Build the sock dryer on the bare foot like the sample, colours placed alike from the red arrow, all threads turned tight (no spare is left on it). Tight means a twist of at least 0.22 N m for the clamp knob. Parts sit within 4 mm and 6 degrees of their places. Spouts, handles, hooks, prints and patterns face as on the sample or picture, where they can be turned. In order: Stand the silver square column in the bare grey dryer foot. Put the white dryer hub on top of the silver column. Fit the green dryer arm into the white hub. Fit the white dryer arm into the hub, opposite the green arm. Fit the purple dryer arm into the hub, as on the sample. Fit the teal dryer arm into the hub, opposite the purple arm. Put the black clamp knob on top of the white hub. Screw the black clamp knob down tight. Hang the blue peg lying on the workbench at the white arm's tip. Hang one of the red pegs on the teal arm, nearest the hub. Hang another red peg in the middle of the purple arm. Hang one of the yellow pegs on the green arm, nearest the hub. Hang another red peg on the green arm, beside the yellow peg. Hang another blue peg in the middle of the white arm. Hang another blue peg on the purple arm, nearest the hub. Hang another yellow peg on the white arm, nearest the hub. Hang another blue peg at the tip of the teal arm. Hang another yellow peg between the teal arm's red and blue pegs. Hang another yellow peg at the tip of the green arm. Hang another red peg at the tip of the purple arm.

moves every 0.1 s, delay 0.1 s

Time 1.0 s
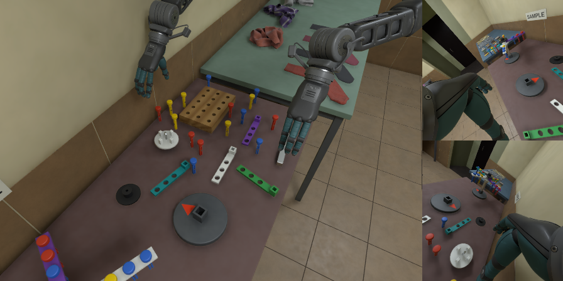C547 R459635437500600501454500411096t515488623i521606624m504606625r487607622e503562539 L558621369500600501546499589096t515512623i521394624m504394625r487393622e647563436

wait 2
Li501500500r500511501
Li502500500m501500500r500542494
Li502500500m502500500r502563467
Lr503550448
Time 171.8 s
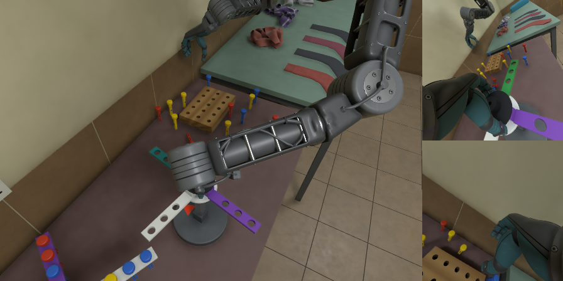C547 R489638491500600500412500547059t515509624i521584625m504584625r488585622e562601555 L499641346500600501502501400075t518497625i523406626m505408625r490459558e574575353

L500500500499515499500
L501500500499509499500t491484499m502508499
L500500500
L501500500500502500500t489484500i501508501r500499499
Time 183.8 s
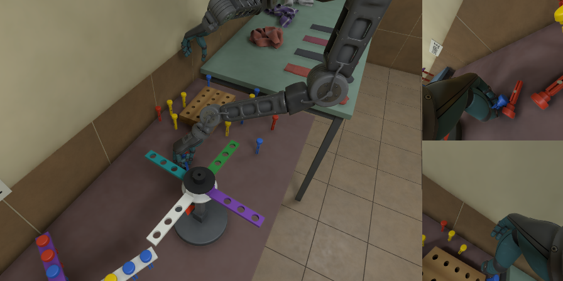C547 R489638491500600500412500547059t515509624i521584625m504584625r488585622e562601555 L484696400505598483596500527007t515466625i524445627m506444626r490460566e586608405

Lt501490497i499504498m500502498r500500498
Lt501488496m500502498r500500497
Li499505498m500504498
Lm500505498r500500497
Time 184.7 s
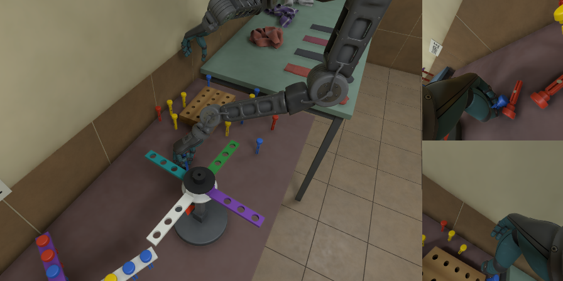C547 R489638491500600500412500547059t515509624i521584625m504584625r488585622e562601555 L484696400505598483596500527005t515465625i524445626m507444625r490460559e586608405

L484495497r500499498
L477496497
L477499497
L482503498r500499499
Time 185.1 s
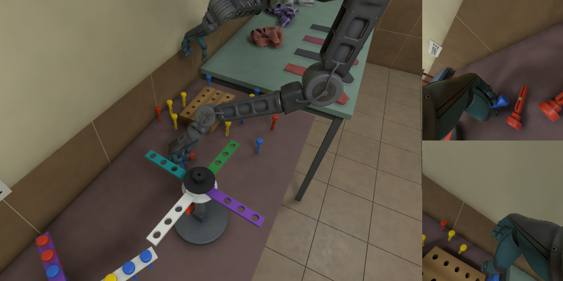C547 R489638491500600500412500547059t515509624i521584625m504584625r488585622e562601555 L477695399505598483596500527005t515465625i524445626m507444625r490459557e578607405

L490504499t501495498i499503499m500502499
L496503499t499500500i500501500m500501500r500500501
L499501500t500502500i500498500m500498500r500501501
Lt500504500i500495500m500495500
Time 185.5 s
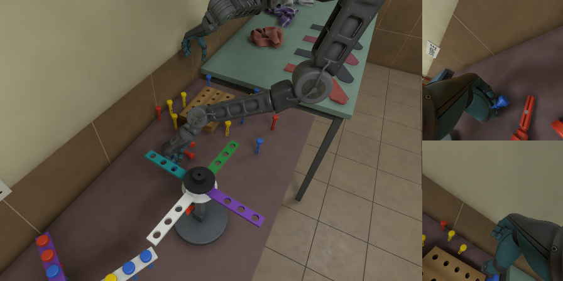C547 R489638491500600500412500547059t515509624i521584625m504584625r488585622e562601555 L474696399505598483596500527007t515466625i524445626m507443626r490458557e575606406

Lt500508500i500489500m500490500r500501502
Lt500506500i500488500m500492500r500501505
Lt500503500i499490500m500496500r500501506
Lr500500506
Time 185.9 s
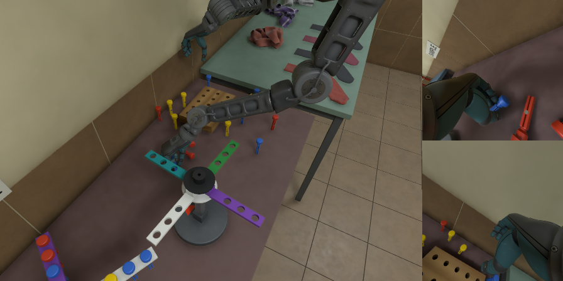C547 R489638491500600500412500547059t515509624i521584625m504584625r488585622e562601555 L474696399505598483596500527024t515473625i524434625m507434625r490460561e575607406

Lt500499500i500499500
Li500503500
Li500504500r500500501
hold
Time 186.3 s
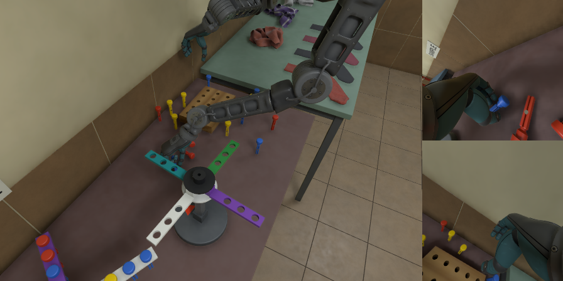C547 R489638491500600500412500547059t515509624i521584625m504584625r488585622e562601555 L474696399505598483596500527024t515472625i524432625m507434625r490460565e575607406

hold
hold
hold
L505490499
L512479499e522503489
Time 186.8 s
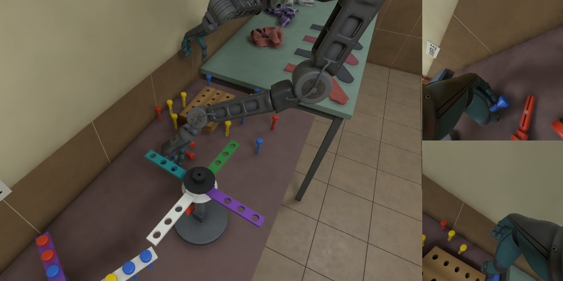C547 R489638491500600500412500547059t515509624i521584625m504584625r488585622e562601555 L474695399505598483596500527023t515472625i523434625m507434625r490460566e576607405

L528472499502500500500e540503481
L542473500504500501500e552502478
L552477502506500501500e560499480
L556482503507499501500e561494482
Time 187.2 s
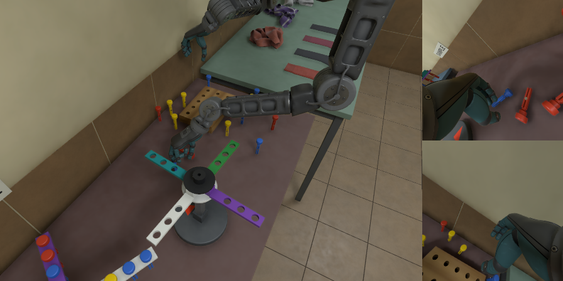C547 R489638491500600500412500547059t515509624i521584625m504584625r488585622e562601555 L489684399504599487596500527023t515472625i523434625m507434625r490460566e595608398

L556485502507499502500e559490484
L557489500507500502500e558485485
L557497498506500501500e554482486
L554505497506500501500
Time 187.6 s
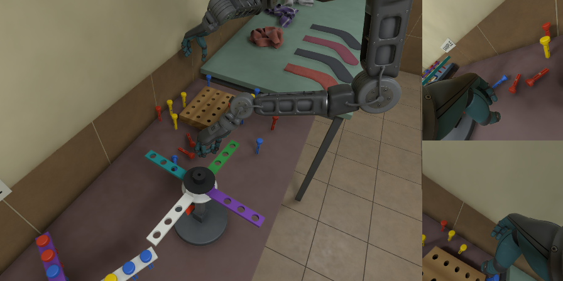C547 R489638491500600500412500547059t515509624i521584625m504584625r488585622e562601555 L511679400501600496596500527023t515472625i523434625m507434625r490460566e618602392

L540513497
L525517498502500500500
L510513499501500500500
hold
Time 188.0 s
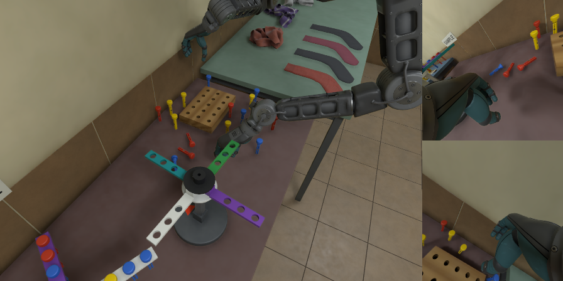C547 R489638491500600500412500547059t515509624i521584625m504584625r488585622e562601555 L523685400501600500596499527023t515472625i523434625m507434625r490460566e627598391

L500501499
hold
hold
B500500496
